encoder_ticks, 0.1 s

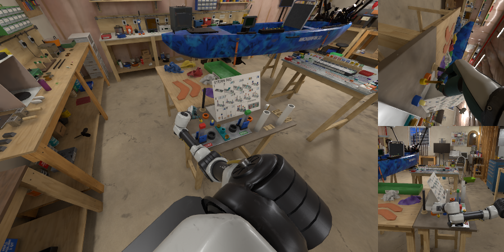R joints 23 17 60 -47 -59 10, 509 -546 939, -26 -81 -53, 95 -30 -2, 0, tips 15 39 124, 16 56 125, 6 45 63, -10 42 56, -22 42 51. Torso joints 444. Base. Head -41 47. Camera 52 -57 1546, 51 -45 -73, -66 -75 0
2313,2247,2736,1510,1379,2158,0,15,39,124,16,56,125,6,45,63,-10,42,56,-22,42,51,444,0,0,2048,1578,2581

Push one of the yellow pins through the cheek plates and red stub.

2309,2231,2700,1443,1379,2221,0,16,47,121,17,48,122,6,45,62,-10,43,56,-22,42,51,444,0,0,2048,1580,2581
